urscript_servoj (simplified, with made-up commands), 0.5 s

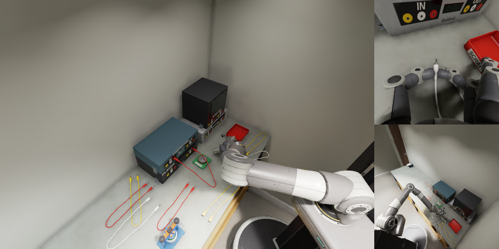R joints 17 81 -54 113 150 34 -21, 254 -610 10, -1 -71 -70, -97 -16 17, 4, tips 0 -16 158, 30 108 170, 0 12 161, -30 112 166. Torso joints 819. Base. Camera 671 211 1017, -15 -73 -67, -98 20 -1
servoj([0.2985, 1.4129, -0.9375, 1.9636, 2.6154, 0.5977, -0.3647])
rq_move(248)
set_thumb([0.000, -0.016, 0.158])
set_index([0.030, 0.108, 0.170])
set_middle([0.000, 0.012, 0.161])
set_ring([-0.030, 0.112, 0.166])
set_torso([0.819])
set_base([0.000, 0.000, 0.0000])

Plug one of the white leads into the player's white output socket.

servoj([0.2812, 1.3589, -0.9580, 1.9953, 2.5811, 0.5934, -0.3659])
rq_move(255)
set_thumb([0.000, 0.006, 0.142])
set_index([0.030, 0.099, 0.175])
set_middle([0.000, -0.022, 0.134])
set_ring([-0.030, 0.103, 0.172])
set_base([0.000, 0.000, 0.0001])
